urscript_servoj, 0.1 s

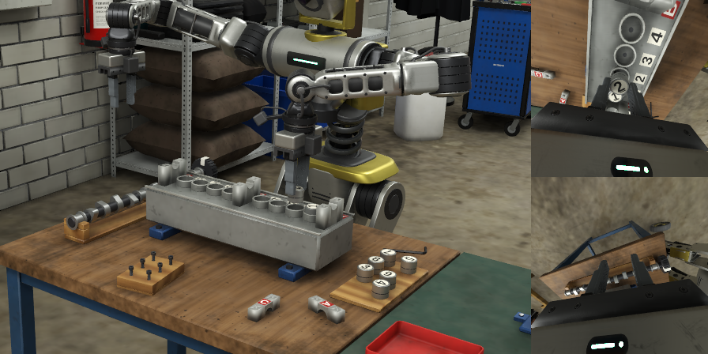R joints 133 70 -124 109 -75 92 -56, 390 -350 227, 0 0 -100, -100 0 0, 40. L joints 110 54 -110 109 99 -82 -30, 422 238 162, 0 0 -100, -99 -13 0, 32. Torso joints 394. Base. Camera 1742 1293 738, -72 -62 -31, -66 75 4
servoj([2.3218, 1.2291, -2.1647, 1.8981, -1.3087, 1.6143, -0.9693]) # right
rq_move(162) # right
servoj([1.9145, 0.9435, -1.9243, 1.9048, 1.7327, -1.4379, -0.5234]) # left
rq_move(181) # left
set_torso([0.394])
set_base([0.000, 0.000, 0.0000])

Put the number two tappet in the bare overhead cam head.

servoj([1.8875, 0.9456, -1.9336, 1.9095, 1.7074, -1.4134, -0.5179]) # left
rq_move(195) # left
set_base([0.000, 0.000, 0.0002])
